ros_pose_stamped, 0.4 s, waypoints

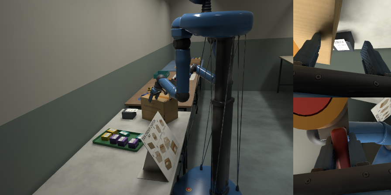R 300 -15 414, 15 94 -30, -86 -2 -50, 26. L 482 102 239, 49 -2 -87, -2 100 -3, 75. Base. Camera -817 1428 850, 69 -66 -30, -71 -71 -7
right_pose: {position: {x: 0.3004, y: -0.0146, z: 0.4143}, orientation: {x: -0.670, y: 0.446, z: 0.247, w: 0.539}}
right_gripper: {position: 0.0264}
left_pose: {position: {x: 0.4821, y: 0.1025, z: 0.2391}, orientation: {x: -0.014, y: 0.968, z: -0.014, w: 0.252}}
left_gripper: {position: 0.0748}
base: {forward: 0.0000, left: 0.0000, turn_left: 0.000}

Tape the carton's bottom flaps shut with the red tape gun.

right_pose: {position: {x: 0.2490, y: -0.0155, z: 0.3760}, orientation: {x: -0.691, y: 0.389, z: 0.179, w: 0.583}}
right_gripper: {position: 0.0123}
left_pose: {position: {x: 0.4823, y: 0.1037, z: 0.2267}, orientation: {x: -0.012, y: 0.970, z: 0.002, w: 0.244}}
left_gripper: {position: 0.0750}
base: {forward: -0.0001, left: 0.0000, turn_left: 0.000}
